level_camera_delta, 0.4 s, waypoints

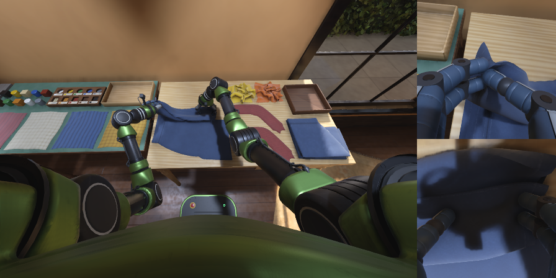R -13 736 587, 1 100 2, 100 -1 1, 69, tips 0 -44 145, 12 42 147, -12 42 147. L -306 608 549, -1 50 87, 100 0 1, 0, tips 0 4 141, 12 -6 144, -12 -7 145. Base. Head 0 62. Camera 1565, 0 88 47, 100 0 0

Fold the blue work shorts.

R500504500500500500501t500500500i500500500m500500500 L500500500t500480488i500518490m500519490 B500500500
